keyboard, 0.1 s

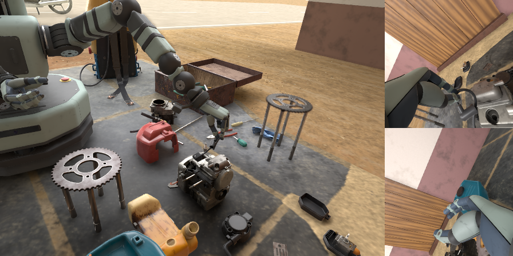R -345 224 528, 96 -29 0, 11 37 -92, 34, tips 13 16 105, 19 63 105, 6 62 105, -9 34 55. L 115 396 630, 24 96 -14, -89 27 36, 0, tips 14 -31 106, 16 -44 106, 5 -38 52, -8 -36 47. Camera 646, 3 51 86, 100 -6 0

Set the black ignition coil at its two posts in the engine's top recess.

R> x1
